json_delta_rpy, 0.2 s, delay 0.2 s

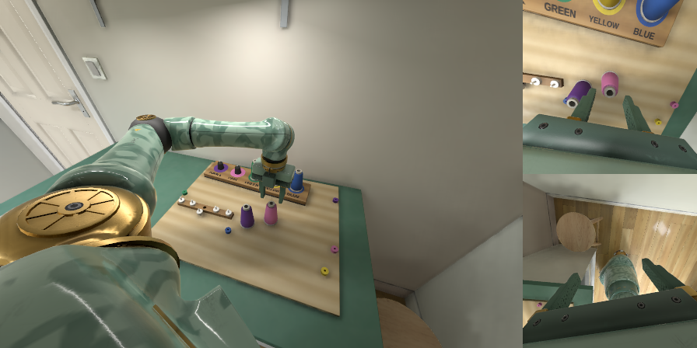R 388 -326 220, -1 0 -100, -65 -76 1, 110. L 431 338 130, 0 1 -100, 44 -90 -1, 49. Base. Head 48 39. Camera 139 63 545, 52 58 -63, 74 -67 0

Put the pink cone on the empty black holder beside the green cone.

{}
